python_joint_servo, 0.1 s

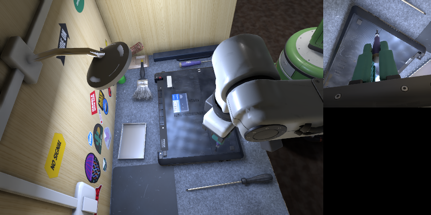R joints -29 83 83 76 -81 -96 49, 877 -110 901, -1 0 -100, 100 -9 -1, 13. Torso joints 342. Camera 1089 -46 1353, -34 -42 -84, -65 75 -11
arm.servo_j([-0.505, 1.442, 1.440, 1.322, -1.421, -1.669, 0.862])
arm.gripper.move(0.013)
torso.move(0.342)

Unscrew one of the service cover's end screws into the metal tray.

arm.servo_j([-0.507, 1.410, 1.410, 1.338, -1.376, -1.688, 0.318])
arm.gripper.move(0.004)
torso.move(0.344)
